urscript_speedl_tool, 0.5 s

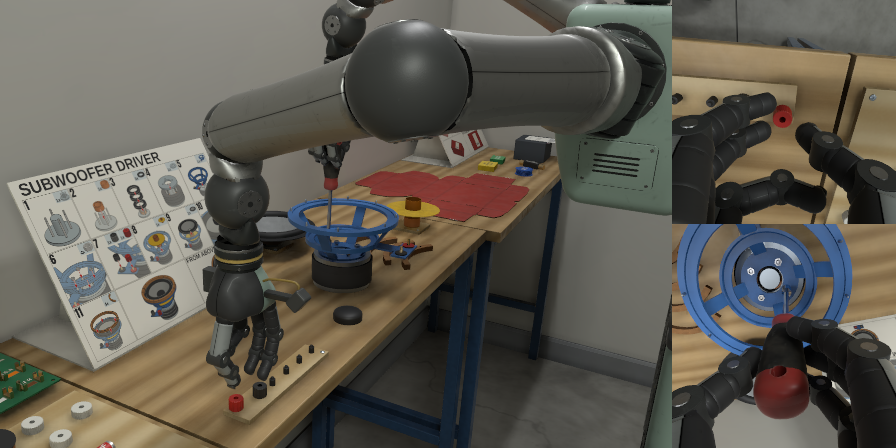R 1 271 1195, -6 100 5, -60 0 -80, 26, tips 0 -23 145, 23 11 148, 0 21 145, -23 10 148. L -109 458 749, 1 100 -1, -48 0 -88, 18, tips 0 18 145, 23 -15 147, 0 -17 146, -23 20 108. Base. Camera 1380, 1 32 95, 100 -3 0

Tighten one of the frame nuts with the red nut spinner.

speedl(in_tool([0.002, 0.001, -0.002, 0.07, 0.01, 0.88]), a=5) # right
rq_move(232) # right
set_thumb([0.000, 0.000, 0.000]) # right
set_index([0.000, 0.000, 0.000]) # right
set_middle([0.000, 0.000, 0.000]) # right
set_ring([0.000, 0.000, 0.000]) # right
speedl(in_tool([0.000, 0.000, 0.000, 0.00, 0.00, 0.00]), a=5) # left
rq_move(219) # left
set_thumb([0.000, 0.000, 0.000]) # left
set_index([0.000, 0.000, 0.000]) # left
set_middle([0.000, 0.000, 0.000]) # left
set_ring([0.000, 0.000, 0.000]) # left
set_base([0.000, 0.000, 0.000])
